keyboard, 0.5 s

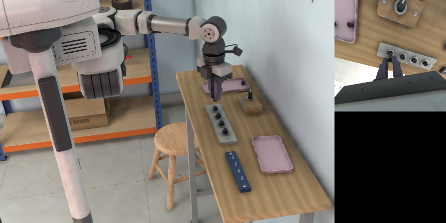R 104 710 1234, 1 100 0, 61 0 -79, 13. Base. Camera 1579, -4 52 85, 100 7 0

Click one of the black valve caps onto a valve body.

> d1 f18 w2 x10
